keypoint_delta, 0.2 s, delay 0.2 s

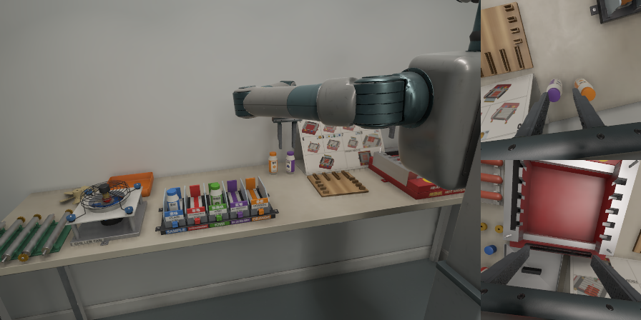R 739 432 1275, 0 100 0, -98 0 -18, 128. L 192 456 1266, 0 100 -1, -100 0 -6, 49. Base. Camera 601, -2 38 93, 100 6 0

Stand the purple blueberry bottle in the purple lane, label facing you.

R500500499500499501500499501 L511500512501500504501500500 B500500500
